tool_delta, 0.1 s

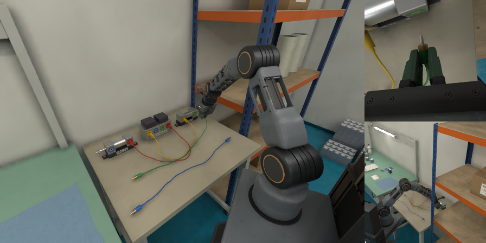R 113 515 889, -19 94 30, 84 0 54, 13. Base. Camera 1383, 0 53 85, 100 1 0

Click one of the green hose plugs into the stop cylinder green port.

R505499512505501488487 B500500500
